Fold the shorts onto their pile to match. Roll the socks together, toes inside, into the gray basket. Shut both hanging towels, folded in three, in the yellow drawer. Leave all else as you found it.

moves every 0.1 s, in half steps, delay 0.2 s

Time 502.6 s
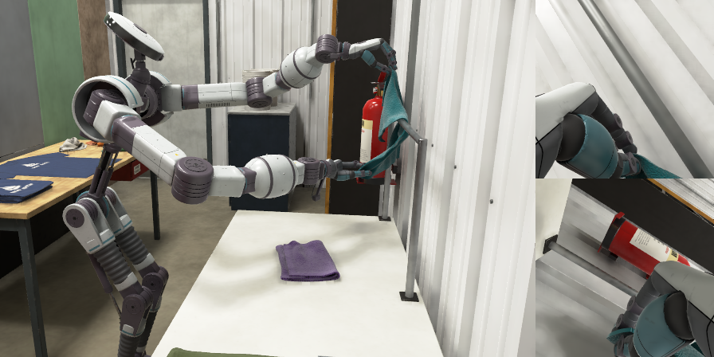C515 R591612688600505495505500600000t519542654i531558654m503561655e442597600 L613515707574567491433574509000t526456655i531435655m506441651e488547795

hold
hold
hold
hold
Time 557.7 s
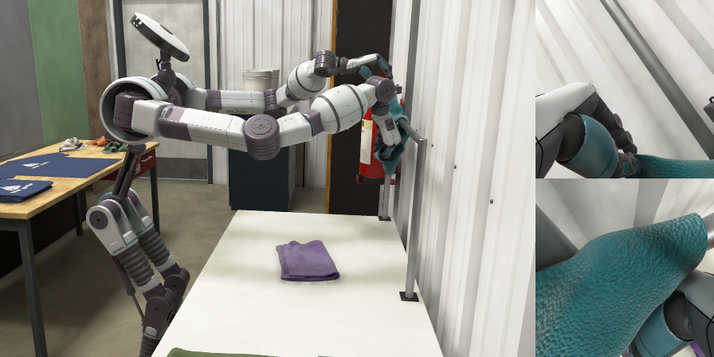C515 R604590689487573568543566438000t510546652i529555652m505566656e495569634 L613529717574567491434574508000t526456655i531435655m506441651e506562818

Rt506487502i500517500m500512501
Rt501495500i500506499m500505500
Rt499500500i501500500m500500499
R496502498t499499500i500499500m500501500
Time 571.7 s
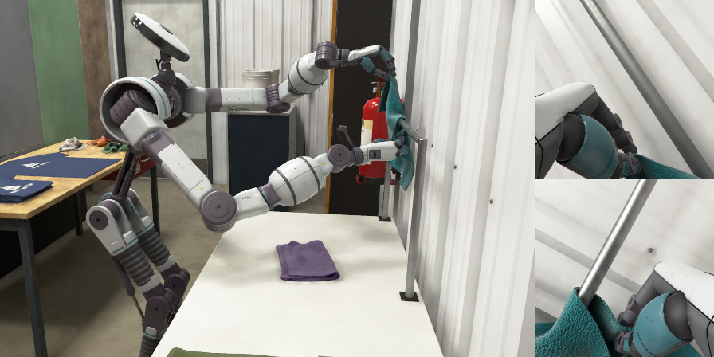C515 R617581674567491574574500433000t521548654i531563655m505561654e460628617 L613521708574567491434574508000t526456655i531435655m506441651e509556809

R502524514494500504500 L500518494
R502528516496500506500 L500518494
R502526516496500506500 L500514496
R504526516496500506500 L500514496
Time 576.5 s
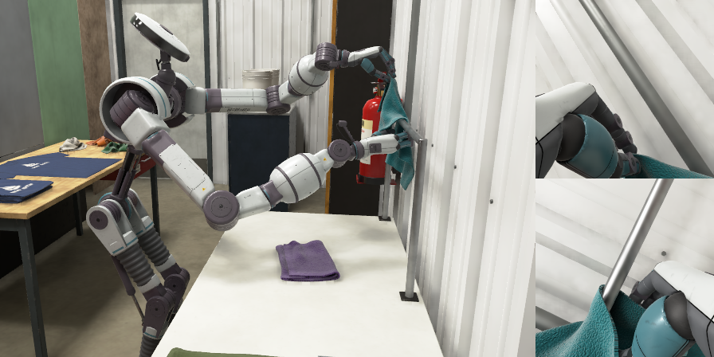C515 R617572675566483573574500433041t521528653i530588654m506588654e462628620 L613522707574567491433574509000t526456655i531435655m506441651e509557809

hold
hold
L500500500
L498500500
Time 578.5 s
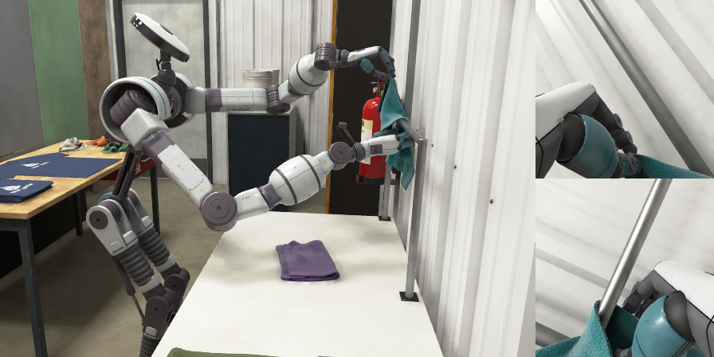C515 R616571670566479573574500433039t521528653i530588654m506588654e461629619 L612522708574567491433574508000t526456655i531435655m506441651e509557809

Rt500503500i500496500m500495500
Rt500503500i500496500m500495500
Rt500503500i500496500m500495500
Rt500503500i500496500m500495500
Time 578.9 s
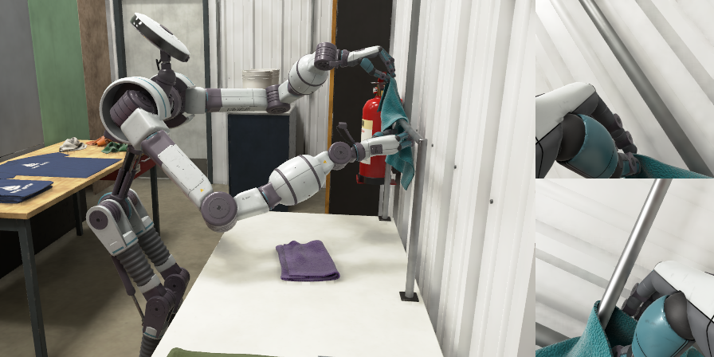C515 R616571670566479573574500433028t522533653i530582654m506581654e461629619 L612522707574567491433574508000t526456655i531435655m506441651e509556809

Rt500504500i500496500m500495500
Rt500504500i500496500m500495500
Rt500504500i500496500m500495500
Rt500504500i500496500m500495500
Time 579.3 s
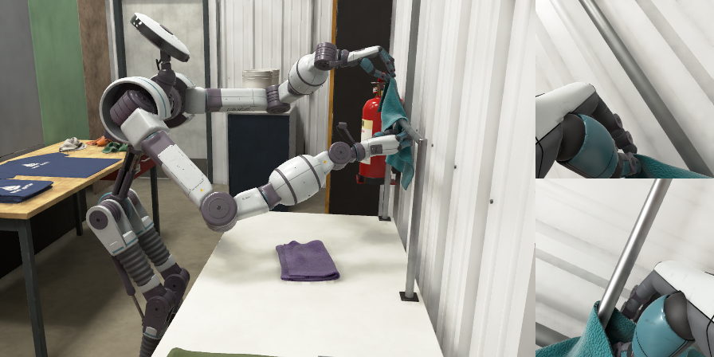C515 R616571670566479573574500433019t522537653i530577654m506574654e461629619 L612522707574567491433574508000t526456655i531435655m506441651e509556809

Rt500504500i500495500m500495500
Rt499504500i500495500m500495500
Rt499504500i500495500m500495500
Rt500504500i500495500m500495500
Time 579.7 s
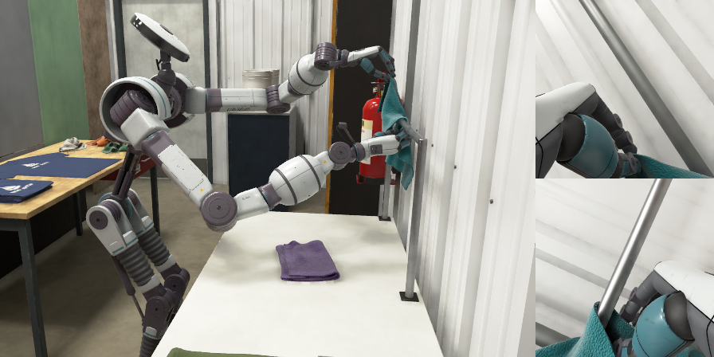C515 R616571670566479573574500433008t522542653i530572655m506568655e461629619 L612522707574567491433574508000t526456655i531435655m506441651e509556809

Rt500504500i500495500m500495500
Rt500505500i500494500
Rt500506500i500494500
Rt500503499i500496499
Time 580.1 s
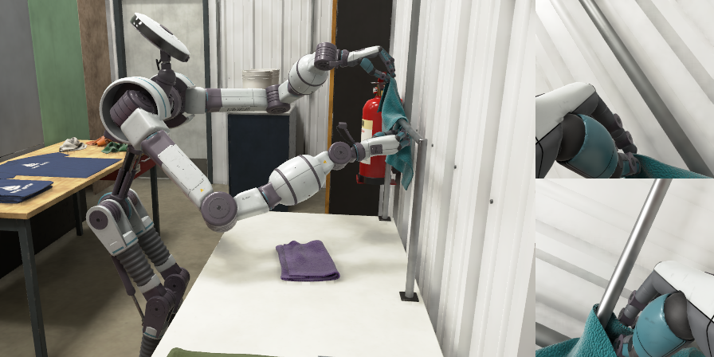C515 R616571670566479573574500433000t521545654i530567655m505563655e461629619 L612522707574567491433574508000t526456655i531435655m506441651e509556809

Rt502517495i499488496m501493497
Rt503531489i498481492m501489495
Rt505540483i498476489m501487493
hold
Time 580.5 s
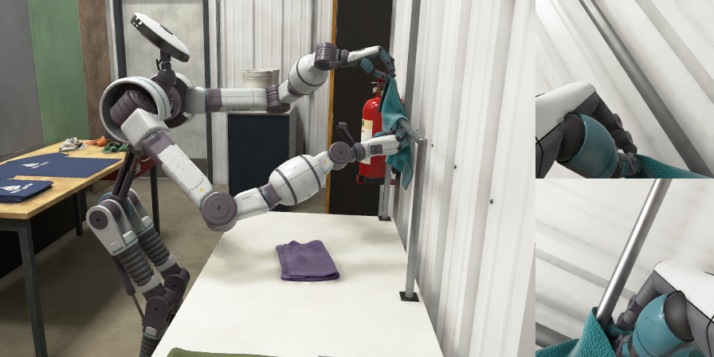C515 R616571670566479573574500433000t521544654i530564655m506561655e461629619 L612522707574567491433574508000t526456655i531435655m506441651e509556809

Ri502474488
Rm503491494
Rm503492495
hold
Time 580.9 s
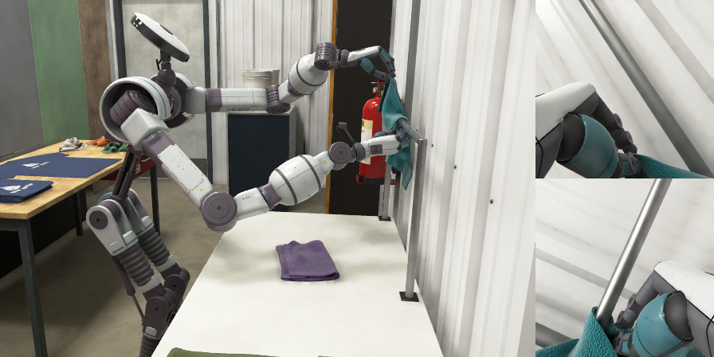C515 R616571670566479573574500433000t522546654i531565656m504557653e461629619 L612522707574567491433574508000t526456655i531435655m506441651e509556809

hold
R500506500 L500504500
R500512500498500502500 L500506498
R500518502496500504500 L502510496
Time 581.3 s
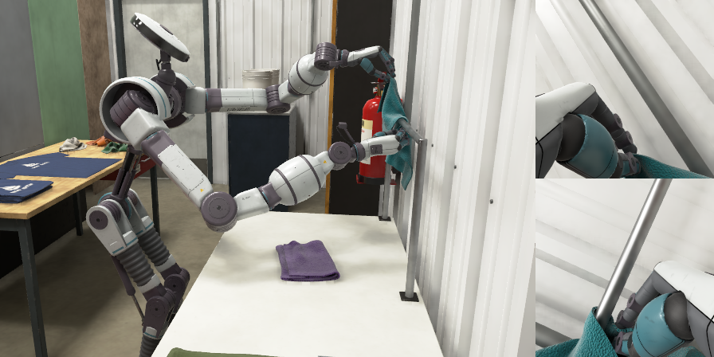C515 R616571670566479573574500433000t523546654i531565656m507559654e461629619 L612522707574567491433574508000t526456655i531435655m506441651e509556809

R502518502496500504500 L502510496
R502522502494500506500e498492484 L502512496
R502524502494500506500e498490482 L502512496
R500524502494500506500 L504512494
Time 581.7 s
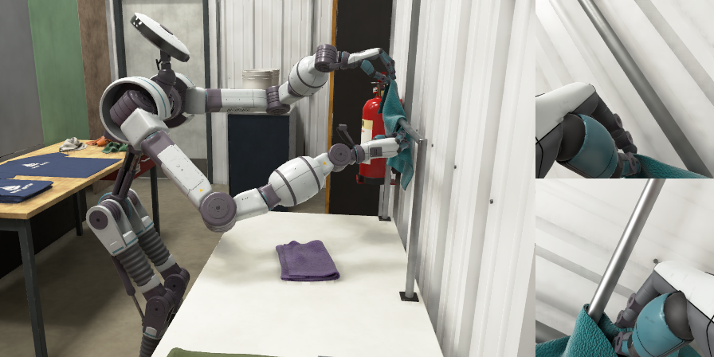C515 R617575670566483573574500433000t523546654i531565656m507559654e460629618 L613524707574567491433574508000t526456655i531435655m506441651e509558809

R502528506494500506500 L504514494
R502528506494500506500 L504518494
R502528508492500506500 L504520494
R502530510494500506500 L504520494
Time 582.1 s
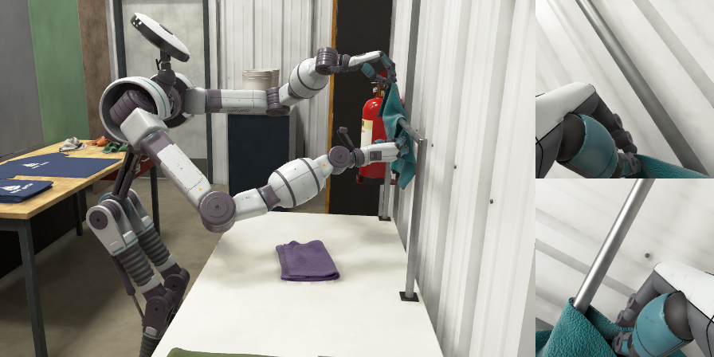C515 R617580671567489573574500433000t523546654i531565656m507559654e459628616 L613526706574567491433574508000t526456655i531435655m506441651e509559808

R502530512494500506500 L504518494
R502528516 L504516494e500504500
R502524516496500504500 L504516494e500502500
R502524518496500504500 L504514496
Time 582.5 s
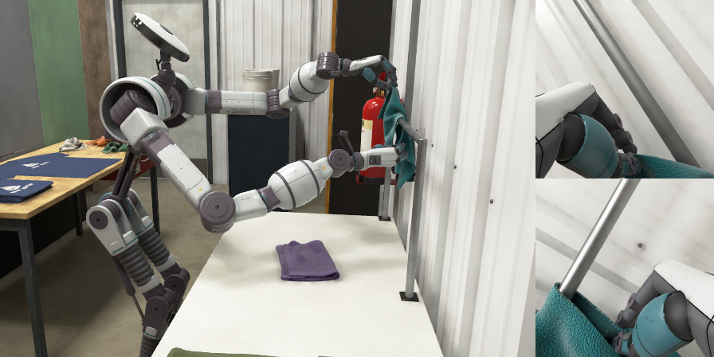C515 R617586673567494574574500433000t523546654i531565656m507559654e459628615 L614530704574567491433574508000t526456655i531435655m506441651e509561808

R502520516496500504500 L504512496
R502522518496500502500 L502512496
R502518516496500502500 L502512496
R502516516e502496500 L502510496
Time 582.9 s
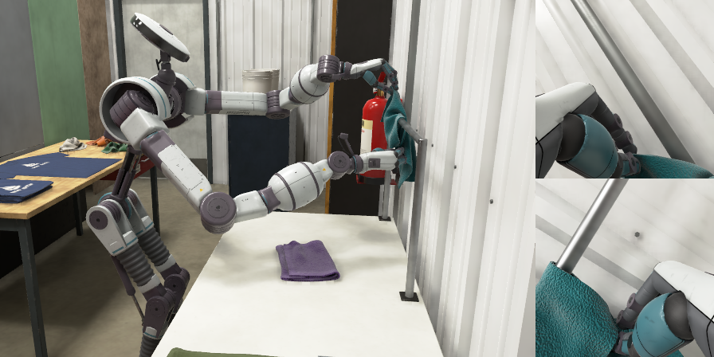C515 R618591677567497574574500433000t523546654i531565656m507559654e459629617 L615533703574567491433574508000t526456655i531435655m506441651e509562807

R502514512498500504500e502494496 L504508498
R502510508e502498498 L502506498
Re500502500
R500504502i497474488
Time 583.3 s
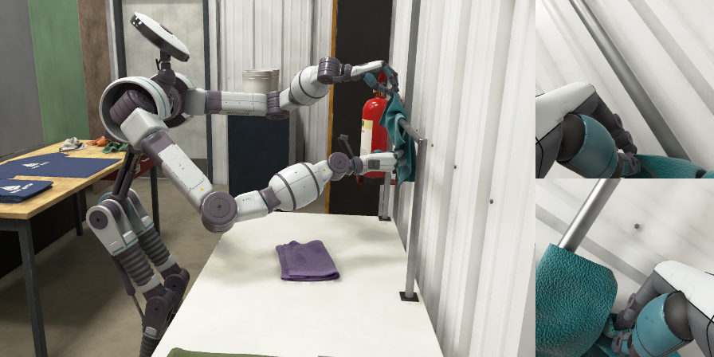C515 R618593679567499574574500433000t523546654i531565656m507559654e460629618 L615535703574567491434574508000t526456655i531435655m506441651e509563807

hold
hold
hold
R500508502
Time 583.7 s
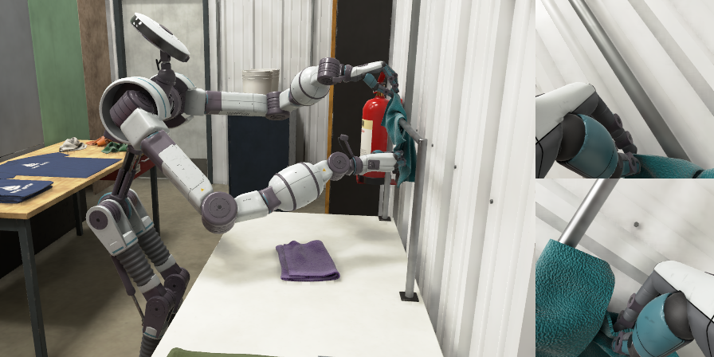C515 R618593680567500574574501433000t523546654i530565656m507559654e460629619 L615535703574567491434574508000t526456655i531435655m506441651e509564807

R500510502
R500514502
R500516502
R500518502
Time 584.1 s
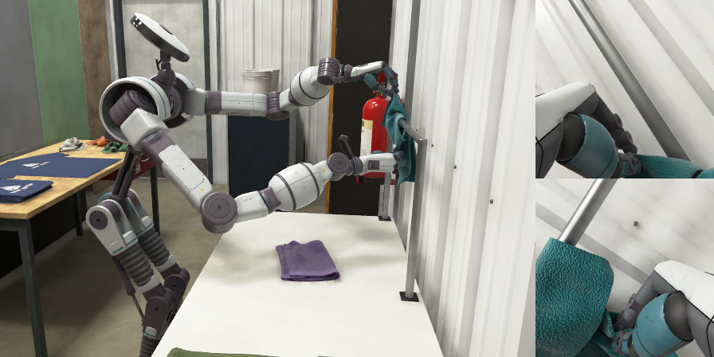C515 R618594680567499574574501433000t523546654i530565656m507559654e460629619 L615535703574567491434574508000t526456655i531435655m506441651e509564807

R502520502
R502520500
R502520500
hold
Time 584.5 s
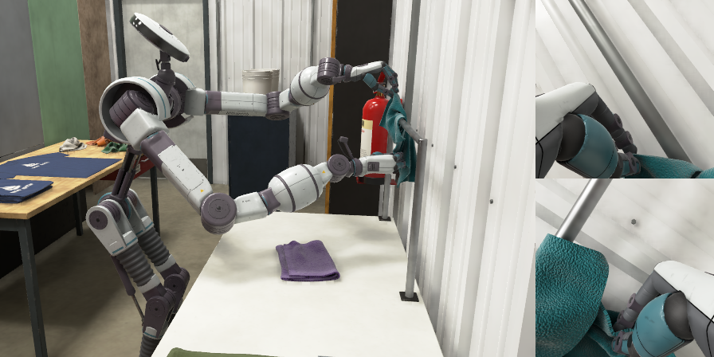C515 R618595680567499574574501433000t524547654i530566656m507559654e460630620 L615535703574567491434574508000t526456655i531435655m506441651e509564807

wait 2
R502516500
R502518500
R500522500
R500524500
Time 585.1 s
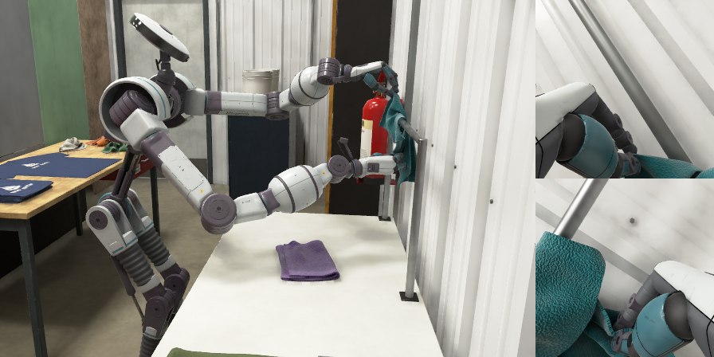C515 R618596680567499574574501433000t524547654i530566656m507559654e459631620 L615535703574567491434574508000t526456655i531435655m506441651e509564807

R502526500
R502528500
R502528500
R502528500
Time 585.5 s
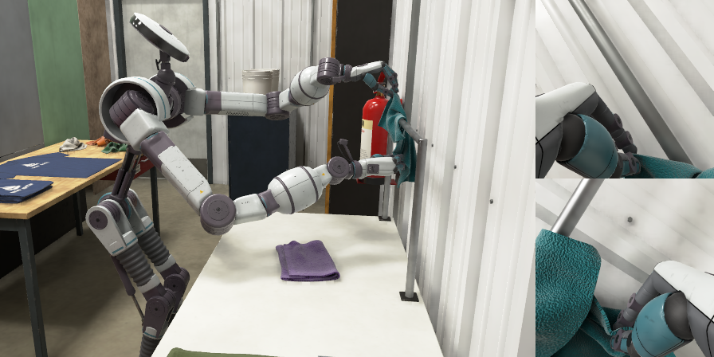C515 R618597680567498574574501433000t526548654i531567656m507557653e459632621 L615535703574567491434574508000t526456655i531435655m506441651e509564807

Rt499534484
hold
hold
hold
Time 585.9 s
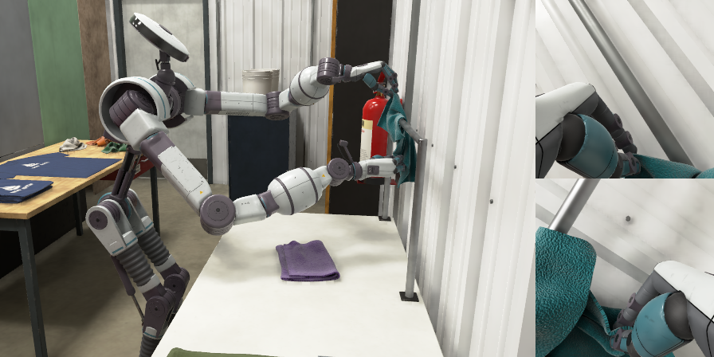C515 R618598680567498574574501433000t527549654i531567656m507556653e459632622 L615535703574567491434574508000t526456655i531435655m506441651e509564807

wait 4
R502528502494500502500
R502530502494500504500
R502532502492498506500
R504534500
R504536500492500506500
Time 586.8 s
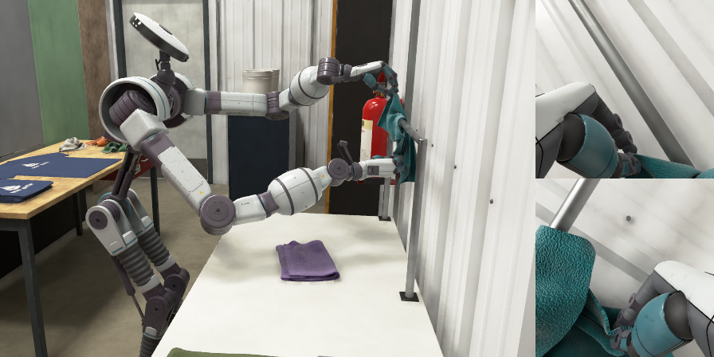C515 R618598680568498574574500432000t527549653i531567656m507556653e459633622 L615535703574567491434574508000t526456655i531435655m506441651e509564807

R504540502492500506500
R504534502492500506500t496532485
R504532500
hold
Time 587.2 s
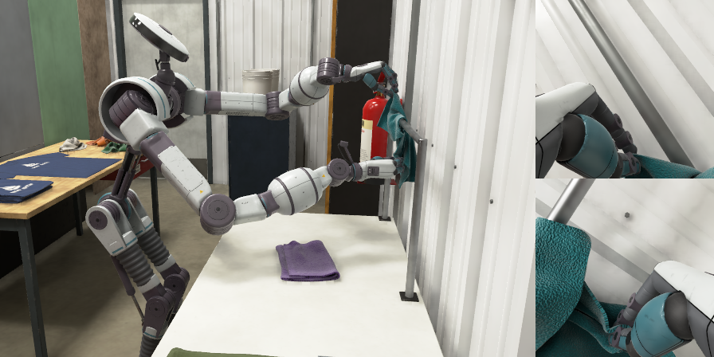C515 R618600681567501574574500433000t530551653i531568656m507552650e459631621 L615535703574567491434574508000t526456655i531435655m506441651e509564807

hold
hold
R504530500
R504534500
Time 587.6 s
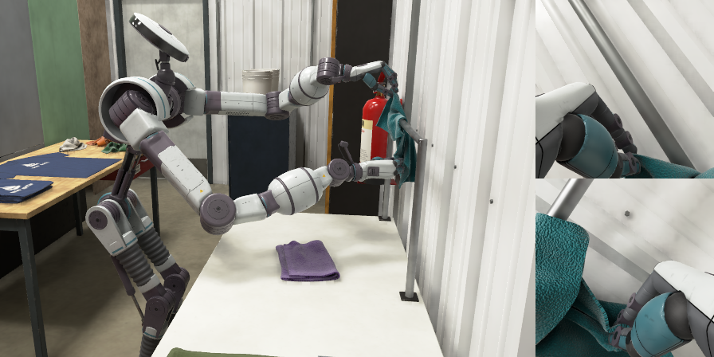C515 R618601681567502574574500433000t531551653i531568656m507551649e459631620 L615535703574567491434574508000t526456655i531435655m506441651e509564807

R502536500
R502538500
R502536500
R504536500
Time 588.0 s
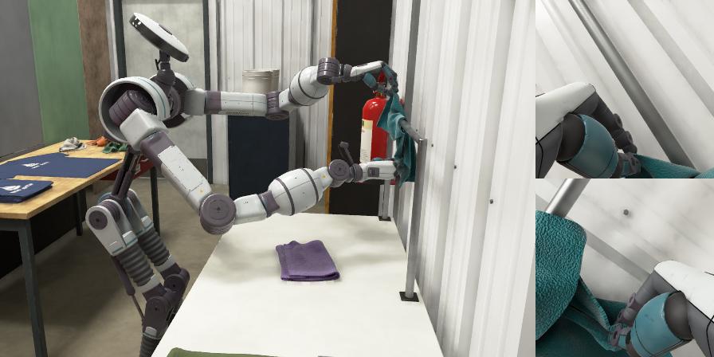C515 R618602681567503574574500433000t532551653i531569657m507550649e459631620 L615535703574567491434574508000t526456655i531435655m506441651e509564807

R504536500
R504536500
hold
hold
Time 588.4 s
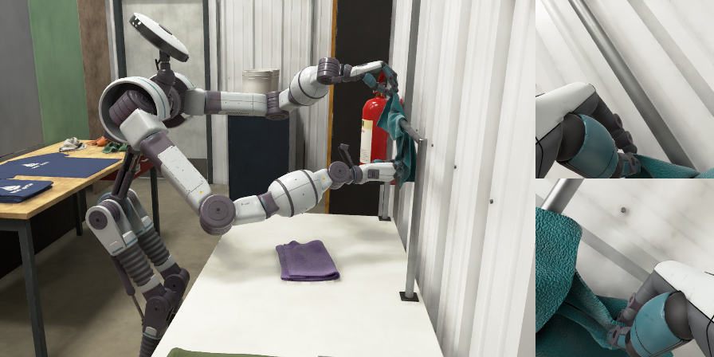C515 R618603681567502574574500433000t533551653i531569657m507550649e459632621 L615535703574567491434574508000t526456655i531435655m506441651e509564807

hold
R502532500
R502534500
R502538500
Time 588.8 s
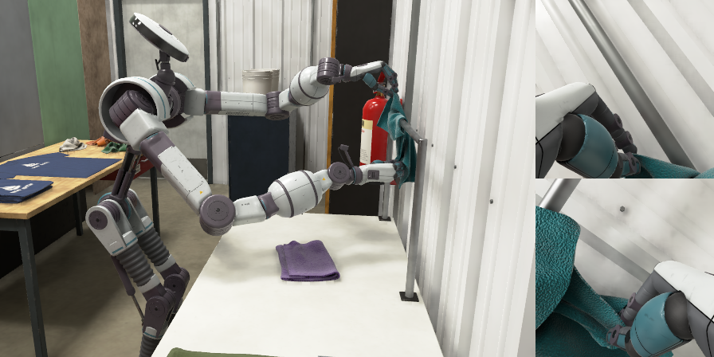C515 R618604681567502574574500433000t534551653i530569657m507550649e458632621 L615535703574567491434574508000t526456655i531435655m506441651e509564807

R504540498
R504540498
R502536498496500504500
R502534500
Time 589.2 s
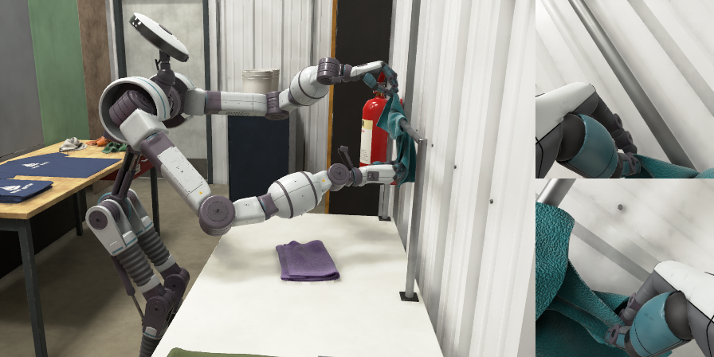C515 R618606681567503574574500433000t536551653i530569657m507550649e458633622 L615535703574567491434574508000t526456655i531435655m506441651e509564807

R502532498
hold
R502530498t489530486
hold
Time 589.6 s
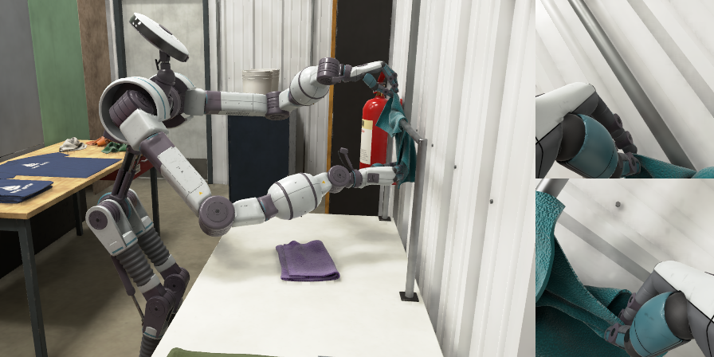C515 R618607681567503574574499433000t537552652i530569657m507550649e458633622 L615535702574567491434574509000t526456655i531435655m506441651e509564807

hold
hold
R504532498
R504534498
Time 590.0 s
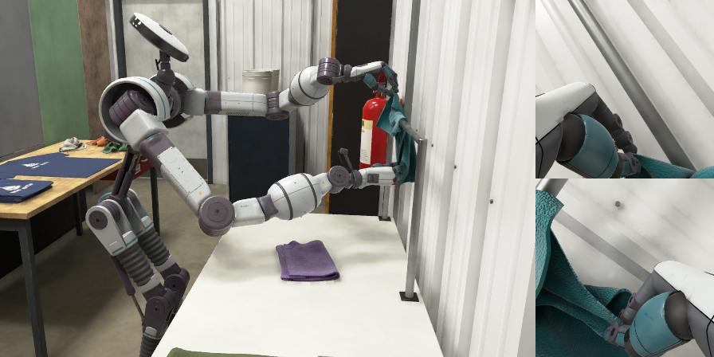C515 R618607681567503574574499433000t538552652i530569657m507550649e458634622 L615535702574567491434574509000t526456655i531435655m506441651e509564807

R502538498e494502496
R502540496
R504542496
R504542498
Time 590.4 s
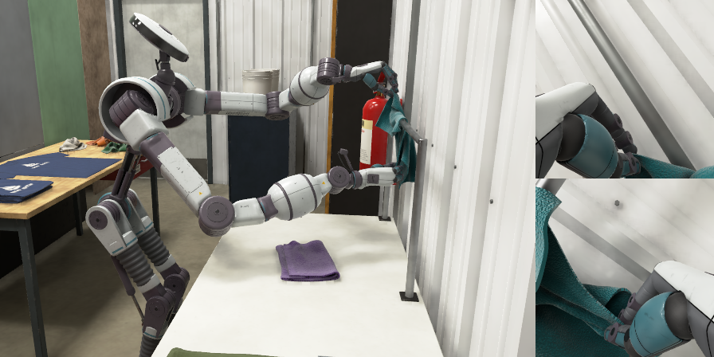C515 R618608681567503574574499433000t538552652i530569657m507550649e458634622 L615535702574567491434574509000t526456655i531435655m506441651e509564806

hold
R502536496
Rt485528487
hold
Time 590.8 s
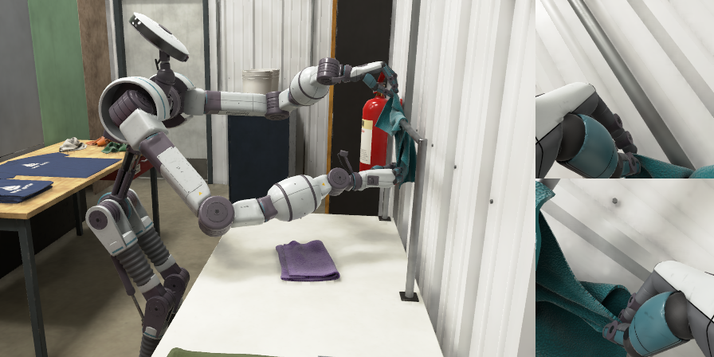C515 R618609681567503574574499433000t542554652i530568656m507550649e457634622 L615535702574567491434574509000t526456655i531435655m506441651e509564806

hold
hold
hold
hold
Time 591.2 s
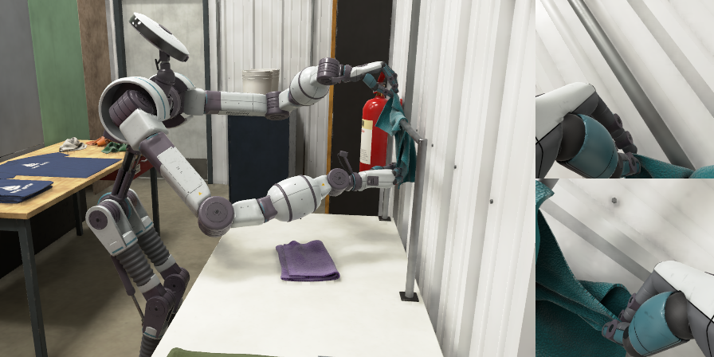C515 R618610681567503574574499433000t543555651i530567656m507550649e457634622 L615535702574567491434574509000t526456655i531435655m506441651e509564806

hold
hold
hold
hold
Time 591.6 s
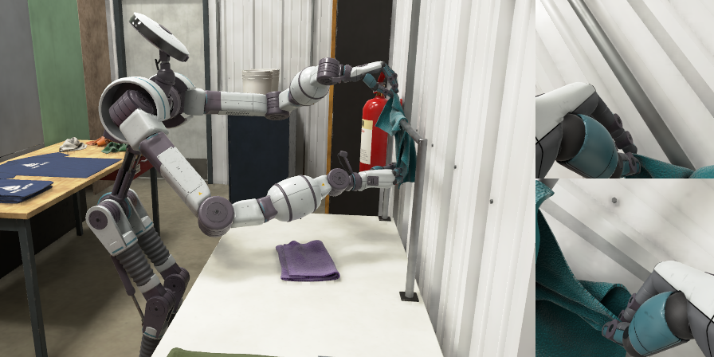C515 R618610681567503574574499433000t543555651i530567656m507550649e457634622 L615535702574567491434574509000t526456655i531435655m506441651e509564806

hold
R504530496
R504526496498502506500 L506504504
R504520496 L508508504
R502516498496500508500 L512512506
R502510498496500508500 L512514506
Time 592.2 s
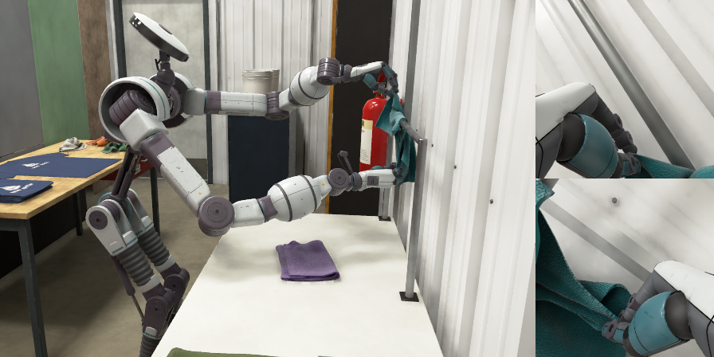C515 R618609681567504574574499433000t543555651i530567656m507550649e457634622 L615536702574567491434574509000t526456655i531435655m506441651e509564807

R504502498496500508500 L512518504
R504498500496502508500 L512520504
R502492500496500506500 L514520504
R502488500496500506500 L514522504
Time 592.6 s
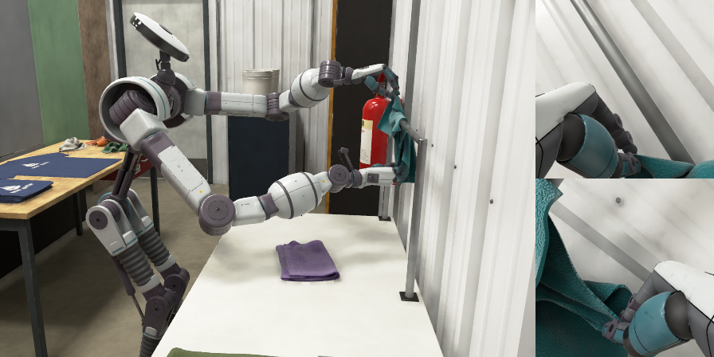C515 R618608681567507574574499433000t543555651i529567656m507550649e458631620 L617538703574567491433574508000t526456655i531435655m506441651e509565807

R502486498496500504500 L512522504
R502486502496500504500 L508520502
R500486502496500504500 L508516504
R500486502 L506512502
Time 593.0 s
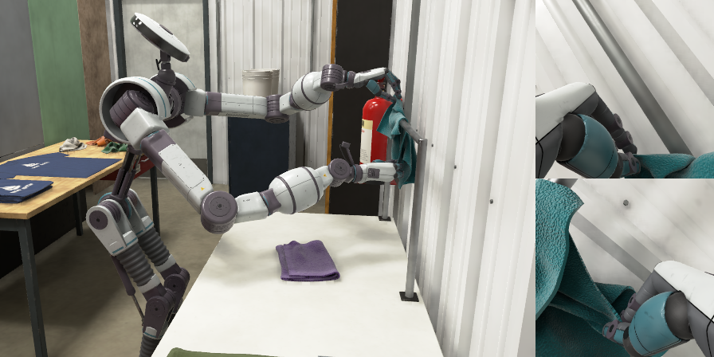C515 R619605681567511574574500433000t542555651i529567656m507550649e460628617 L619541704574567491434574508000t526456655i531435655m506441651e509567807

R500494500 L504510502
Re502492492 Le500496504
hold
hold
